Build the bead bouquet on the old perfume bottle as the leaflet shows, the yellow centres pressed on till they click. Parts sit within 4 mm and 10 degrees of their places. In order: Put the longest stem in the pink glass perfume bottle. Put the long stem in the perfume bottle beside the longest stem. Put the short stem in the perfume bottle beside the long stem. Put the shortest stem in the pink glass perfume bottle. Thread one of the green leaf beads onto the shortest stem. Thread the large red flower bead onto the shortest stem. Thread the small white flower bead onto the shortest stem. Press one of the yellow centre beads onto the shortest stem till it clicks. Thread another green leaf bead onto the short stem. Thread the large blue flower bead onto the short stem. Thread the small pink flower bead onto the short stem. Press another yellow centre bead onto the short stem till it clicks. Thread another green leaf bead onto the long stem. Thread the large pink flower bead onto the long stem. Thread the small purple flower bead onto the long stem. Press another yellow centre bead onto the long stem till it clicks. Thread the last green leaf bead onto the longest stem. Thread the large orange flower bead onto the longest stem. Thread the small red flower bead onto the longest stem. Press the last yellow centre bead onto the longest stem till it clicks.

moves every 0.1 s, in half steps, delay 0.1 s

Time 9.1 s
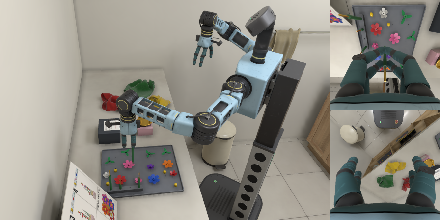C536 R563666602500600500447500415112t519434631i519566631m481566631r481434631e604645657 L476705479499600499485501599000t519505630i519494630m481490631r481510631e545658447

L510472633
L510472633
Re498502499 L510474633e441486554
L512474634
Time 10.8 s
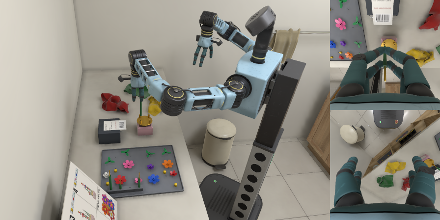C536 R563666602500600500447500415112t519434631i519566631m481566631r481434631e603645657 L479695543500600500485500599000t519505630i519494630m481490631r481510631e520653479

L501502498
L499506497
L501508496
L501508496
L501510498
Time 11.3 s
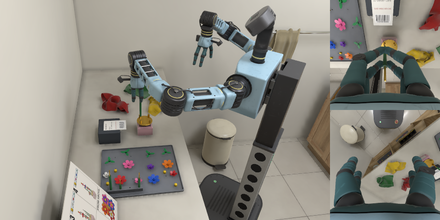C536 R563666602500600500447500415112t519434631i519566631m481566631r481434631e603645657 L479696543500600500485500599000t519505630i519494630m481490631r481510631e520653479

L503510499
L503512499
L503512499e500498500
L503512499
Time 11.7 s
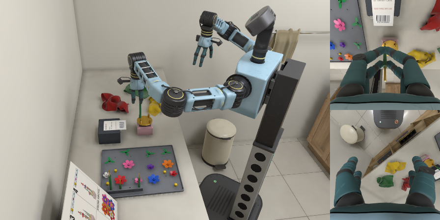C536 R563666602500600500447500415112t519434631i519566631m481566631r481434631e603645657 L479698543500600500485500599000t519505630i519494630m481490631r481510631e520654479

L504512501
L504512501
L502512501
L502510501
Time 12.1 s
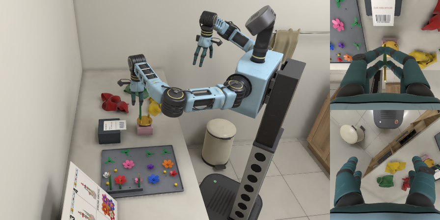C536 R563666602500600500447500415112t519434631i519566631m481566631r481434631e604645657 L479701543500600500485500599000t519505630i519494630m481490631r481510631e520654478

L503508499
L504502501
hold
hold
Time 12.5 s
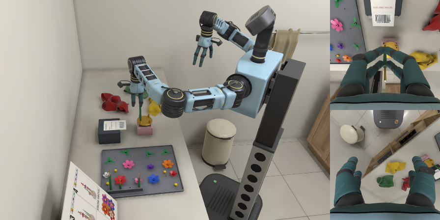C536 R563666602500600500447500415112t519434631i519566631m481566631r481434631e604645657 L479702543500600500485500599000t519505630i519494630m481490631r481510631e520654478

hold
Lt500495497i500510495m500513494r500488494
L503494499t500503499i500501498m500504497r500496497
L503484499t500512501i500491501m500494500r500506500
L503472499t500514501i500487501m500491500r500509500
L500462500m500490500r500509500
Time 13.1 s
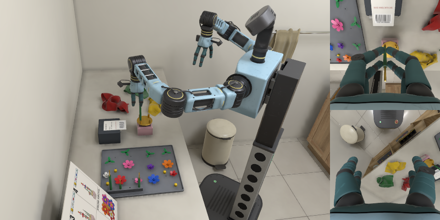C536 R563666602500600500447500415112t519434631i519566631m481566631r481434631e604645657 L479700542500600500485500599011t519515631i519487631m481486631r481515631e520654478

L493458495m500494500r500506500
L473474479500502500500m500498500r500502500
L451492459500506500500
L444510430500518500500
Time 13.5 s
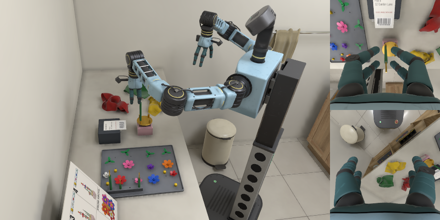C536 R564666602500600500447500415112t519434631i519566631m481566631r481434631e604645657 L474695539500600500487500599023t519520631i519481631m481480631r481520631e520653479

L450516407500530500500
L465518389499538502500
L478516380499542502500
L485516378499544502500
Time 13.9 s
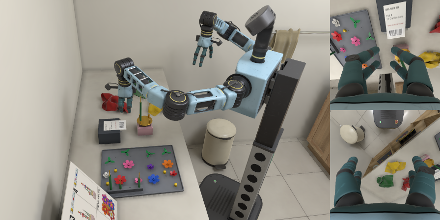C536 R563666602500600500447500415112t519434631i519566631m481566631r481434631e604645657 L466699521500600500508500600023t519520631i519481631m481480631r481520631e524654471

L485516378499546502500
L482516378499546502500
L482516378499546502500
L482516378498546499500
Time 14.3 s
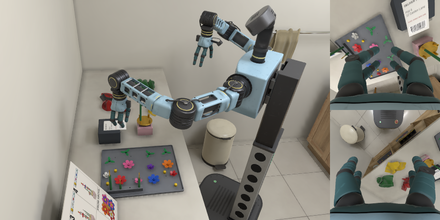C536 R563666602500600500447500415112t519434631i519566631m481566631r481434631e604645657 L462702498500600501536500593023t519520631i519481631m481480631r481520631e530656462

L485516378498544499500
L485516378499544502500
L486518379499546502500
L486518379499546502500
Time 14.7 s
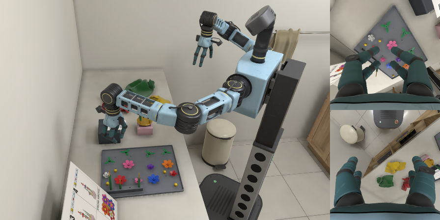C536 R563666602500600500447500415112t519434631i519566631m481566631r481434631e604645657 L459705476500600501560499580023t519520631i519481631m481480631r481520631e533657458

L488520380497544501500
L490520391497534501500
L493520405499524502500
L496518432
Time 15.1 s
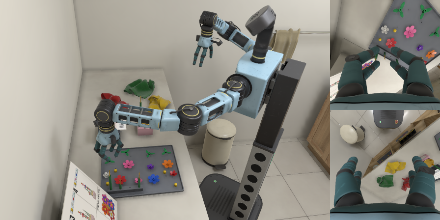C536 R563666602500600500447500415112t519434631i519566631m481566631r481434631e604645657 L456709456500600501577499564023t519520631i519481631m481480631r481520631e533658458

L499512456
L500506478
hold
L503498499497500501500
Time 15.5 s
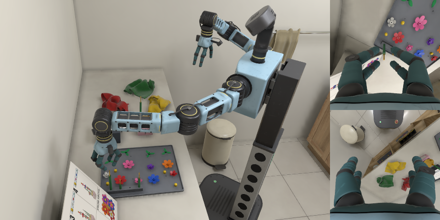C536 R563666602500600500447500415112t519434631i519566631m481566631r481434631e604645657 L456711450500600501578500562023t519520631i519481631m481480631r481520631e532658459

hold
hold
L504526501
L503554499
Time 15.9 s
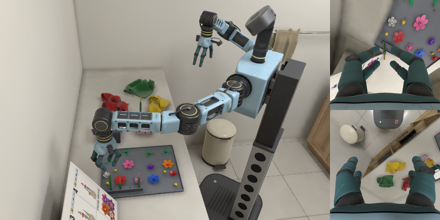C536 R563666602500600500447500415112t519434631i519566631m481566631r481434631e604645657 L456712450500600500578500562023t519520631i519481631m481480631r481520631e532658459

L504568498
L504562498
L503548499
L504534501t500496500i500505500m500504500r500496500
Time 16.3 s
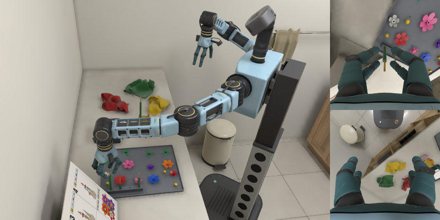C536 R563666602500600500447500415112t519434631i519566631m481566631r481434631e604645657 L456724449500600500578500562023t519520631i519481631m481480631r481520631e532661459

hold
Lt500496500i500505500m500504500r500496500
Lt500496500i500505500m500504500r500496500
Lt500496500i500505500m500504500r500496500
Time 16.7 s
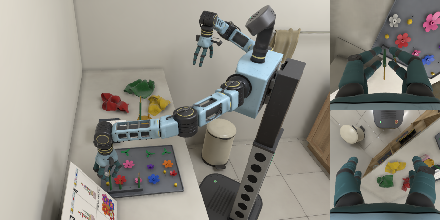C536 R563666602500600500447500415112t519434631i519566631m481566631r481434631e604645657 L456727449500600500578500562013t519515631i519486631m481485631r481516631e532662459

Lt500496500i500505500m500504500r500496500
Lt500495500i500505500m500504500r500496500
Lt500496500i500505500m500504500r500496500
Lt500495500i500505500m500500501r500501500
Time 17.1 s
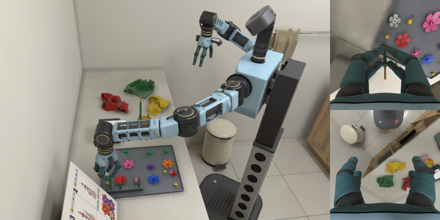C536 R563666602500600500447500415112t519434631i519566631m481566631r481434631e604645657 L456727449500600500578500562001t519510631i519492631m481488631r481512631e532662459

Lt500495500i500504500m500499500r500501500
Lt500497500i500501500m500502499r500499500
Lt500498498i500505497m500507497r500493498
Lt500495497i500510495m500512496r500488496
Lt500493496i500514493m500515494r500485494
hold
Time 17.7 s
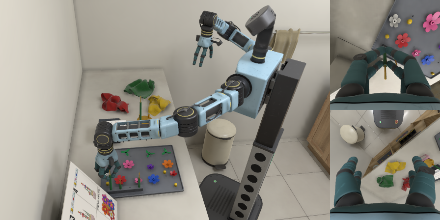C536 R563666602500600500447500415112t519434631i519566631m481566631r481434631e604645657 L456727449500600500578500562000t519507630i519495631m481490631r481511631e532662460

Lr500486494
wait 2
L503484499
L504470501
L504458505
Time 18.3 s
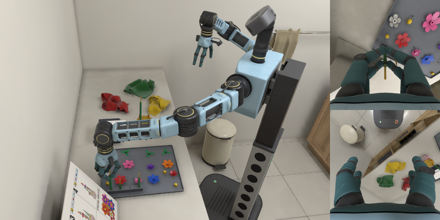C536 R563666602500600500447500415112t519434631i519566631m481566631r481434631e604645657 L456724449500600500578500562000t519507630i519495630m481490631r481511631e532661459

L504454515
L507454543
L508458573
L509462603
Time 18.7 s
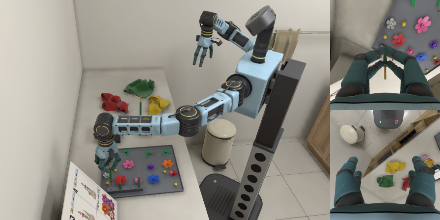C536 R563666602500600500447500415112t519434631i519566631m481566631r481434631e604645657 L456717455500600499578501562000t519507630i519495630m481490631r481511631e534659457

L509466621
L511466629
L511468632
L511468632
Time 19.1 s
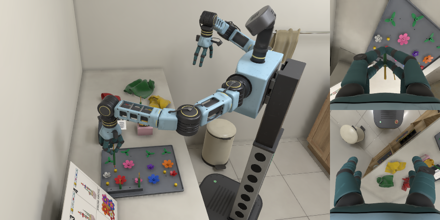C536 R563666602500600500447500415112t519434631i519566631m481566631r481434631e604645657 L458711477499600499578501562000t519507630i519495630m481490631r481511631e532658459

L511468632
L511468632
Re500500500 L513470633e466490549
L514470631
